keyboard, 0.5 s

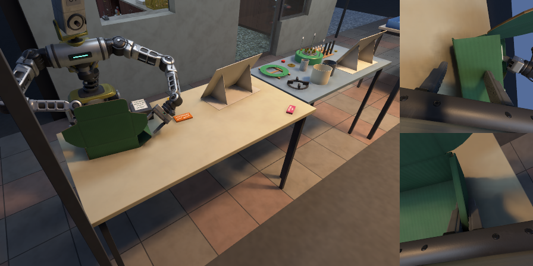R -589 838 951, 19 86 -48, -93 0 -37, 9. L -279 808 1069, -68 49 -55, -65 -75 13, 68. Base. Camera 881, 0 62 78, 100 1 0

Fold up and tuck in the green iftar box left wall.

R> x9 L> a34 r11 s13 i1 q2 l4
